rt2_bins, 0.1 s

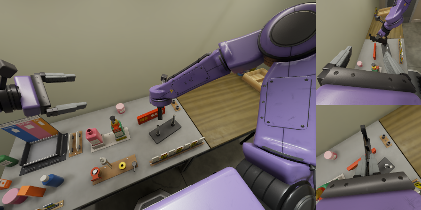R 533 -205 1065, 57 -23 -79, -37 -93 0, 11. L 486 106 1280, 33 -84 -44, -90 -14 -41, 94. Base. Camera 122 -29 1554, 60 -24 -76, -37 -93 0

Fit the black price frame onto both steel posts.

0 123 127 129 128 128 113 254 128 128 128 128 128 128 0 128 128 128
